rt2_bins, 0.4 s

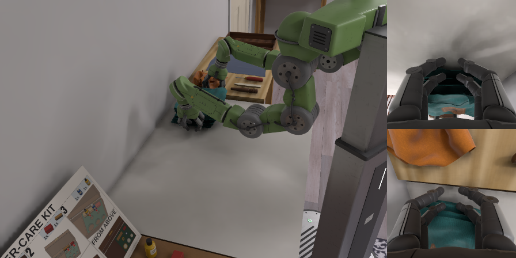R 708 62 47, 25 19 -95, -74 -59 -32, 26, tips 18 -21 147, 18 21 146, -18 17 146, -18 -21 146. L 522 300 36, 22 -30 -93, 78 63 -2, 22, tips 18 19 147, 18 -19 147, -18 -19 147, -18 19 146. Base. Camera -579 984 916, 70 -43 -57, -56 -83 -5

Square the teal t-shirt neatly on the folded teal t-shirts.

0 127 127 128 128 128 128 202 128 128 128 128 128 128 128 131 128 128 127 128 127 128 128 128 128 128 210 128 128 128 128 128 128 128 128 128 128 128 128 128 128 128
